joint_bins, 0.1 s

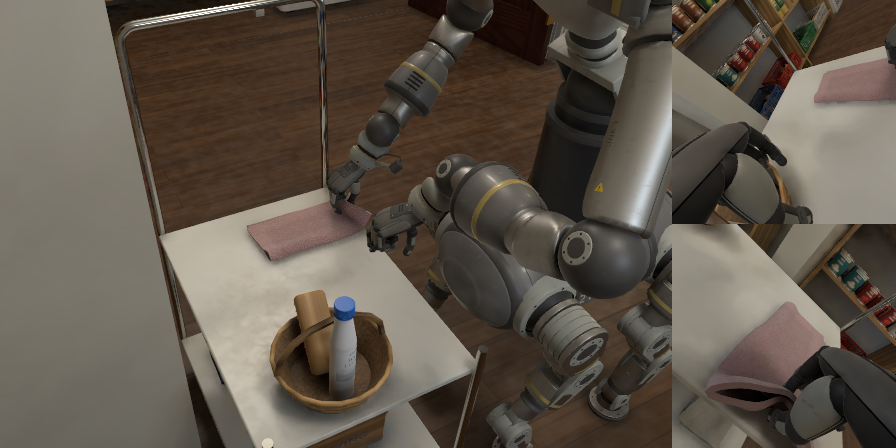R joints -7 31 -10 89 -6 -13 39, 356 -322 463, 1 0 -100, 100 0 1, 0, tips 13 30 103, 13 48 104, 6 37 53, -8 36 47, -18 35 43. L joints 66 29 -104 114 -6 -65 74, 420 -30 606, 0 0 -100, -82 57 0, 31, tips 13 -9 104, 13 -69 105, 5 -36 62, -9 -34 55, -18 -32 50. Torso joints 143. Camera 902 669 1366, -36 -68 -64, -89 46 2

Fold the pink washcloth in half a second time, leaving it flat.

129 133 124 130 118 126 143 0 129 129 128 128 128 128 128 128 128 128 128 128 128 128 128 128 128 128 128 128 128 128 97 128 128 128 128 128 128 128 128 128 128 128 128 128 128 128 128
